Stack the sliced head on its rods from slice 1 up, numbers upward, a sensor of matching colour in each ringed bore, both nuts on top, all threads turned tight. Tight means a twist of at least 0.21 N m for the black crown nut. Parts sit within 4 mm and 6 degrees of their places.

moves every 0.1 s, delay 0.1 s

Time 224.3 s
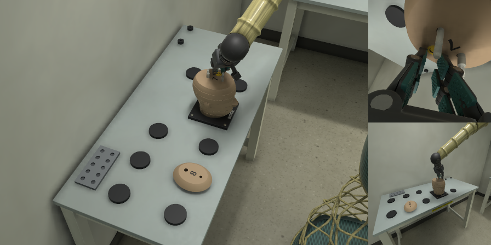C546 R532732543487580558402500478020e614619575

R502486491
R503482488
R502481488
R500482492
R499486496
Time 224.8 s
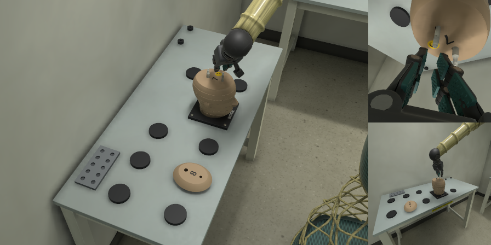C546 R533724538487580558402500478020e616615573

R499493498
hold
R500500500
hold
hold
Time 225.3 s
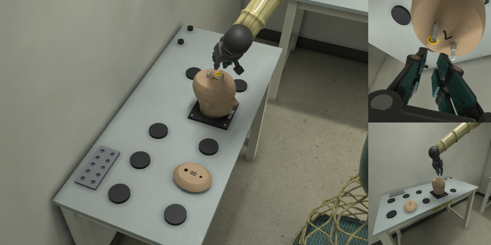C546 R532721537487580558402500478020e617614572

R497492493499500500540
R492485484498498499540
R486489468495492496540
R480499453491486493540
R477513448488481491540
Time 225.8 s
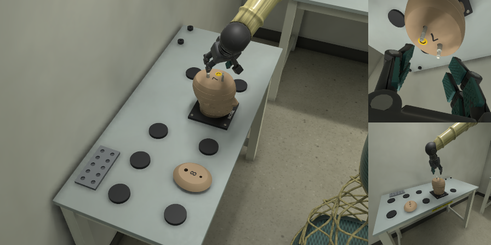C546 R528717527486584552405503470065e615613569

R476524447486478490538
R478530448485477489500
R478533450484477489500
R479536451484477489500
R480538452484478490500
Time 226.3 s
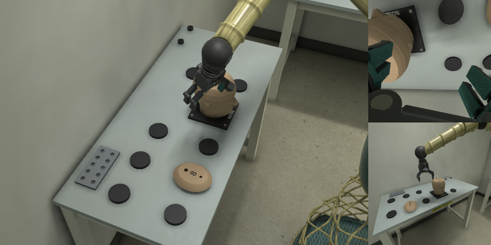C546 R515733496491598520430508429112e595633566

R480539453485480491500
R481540454487483492500
R481541456492489496500
R482542457496495499500
R483542459
